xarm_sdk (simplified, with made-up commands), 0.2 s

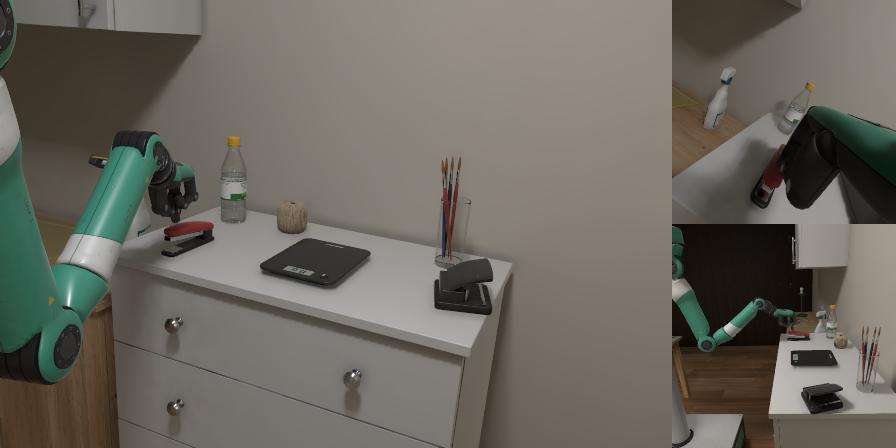R 660 179 83, 31 15 -94, 94 12 33, 0, tips 29 54 100, 26 60 154, 9 54 93. Camera -312 -610 467, 88 38 -30, 41 -91 6
arm.set_servo_cartesian([659.7, 179.2, 82.6, 160.5, -5.7, 99.6])
arm.set_gripper_position(0)
arm.move_thumb(29.5, 54.2, 99.9)
arm.move_index(25.9, 59.7, 153.6)
arm.move_middle(8.6, 54.2, 92.8)

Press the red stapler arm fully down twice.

arm.set_servo_cartesian([658.3, 179.5, 64.4, 160.4, -5.7, 99.6])
arm.move_thumb(29.5, 55.1, 99.8)
arm.move_index(25.8, 61.0, 153.7)
arm.move_middle(8.7, 54.1, 93.1)
